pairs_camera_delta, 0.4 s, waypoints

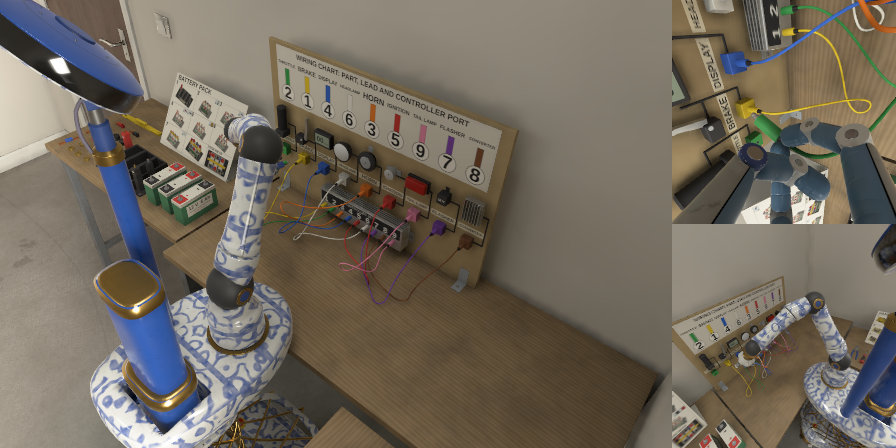R -185 -187 1699, 34 28 90, -88 43 20, 15, tips 0 29 102, 9 1 134, -9 1 134. Base. Camera 1236, 1 -75 -66

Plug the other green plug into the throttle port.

position x=-52 y=-55 z=+75 rotation rx=+5.5 ry=-15.2 rz=-8.3 grip=-15 thumb thumb_x=+0 thumb_y=+0 thumb_z=+0 index index_x=-12 index_y=-2 index_z=-8 middle middle_x=+13 middle_y=-1 middle_z=-8 | base forward=+0 left=+0 turn_left=+0.0
